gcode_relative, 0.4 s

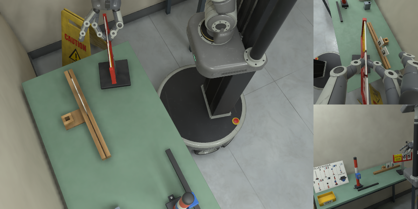R 508 -32 274, 15 60 -78, 99 -10 11, 0, tips 0 -13 176, 30 100 174, 0 9 177, -30 100 174. Base. Camera 483 737 1310, -10 -39 -92, -98 20 2

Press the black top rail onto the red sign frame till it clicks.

G91 G1 X0.0 Y0.0 Z0.0 A0.0 B0.0 C0.0 S152.3
M100 (thumb) 0.0 -62.4 -4.5
M100 (index) 0.0 14.8 -10.8
M100 (middle) 0.0 71.9 0.2
M100 (ring) 0.0 16.5 -11.9
